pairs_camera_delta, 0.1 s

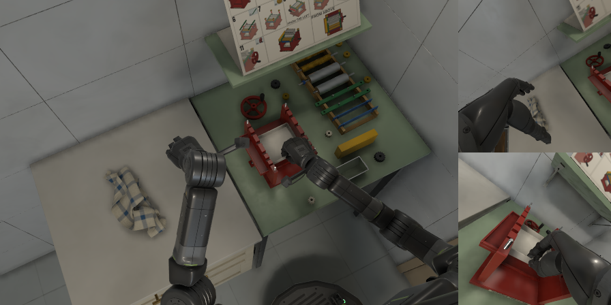R 195 10 1366, -9 20 98, -38 -91 15, 0, tips 15 41 124, 24 51 126, 6 53 125, -10 43 56, -22 42 51. L -84 28 1026, 3 42 91, 54 76 -37, 96, tips 15 12 123, 21 -106 124, 4 -106 125, -13 -107 122, -28 -104 102. Base. Camera 1329, -3 -42 -91

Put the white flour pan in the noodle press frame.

R: position x=+0 y=+8 z=+15 rotation rx=+0.1 ry=-0.2 rz=-0.1 thumb thumb_x=+8 thumb_y=+43 thumb_z=-28 index index_x=-9 index_y=-27 index_z=-16 middle middle_x=-2 middle_y=-24 middle_z=-17 ring ring_x=+0 ring_y=+0 ring_z=+0 little little_x=+0 little_y=+0 little_z=+0 | L: position x=+0 y=+0 z=+0 rotation rx=-0.1 ry=+0.0 rz=+0.0 | base forward=+0 left=+0 turn_left=+0.0
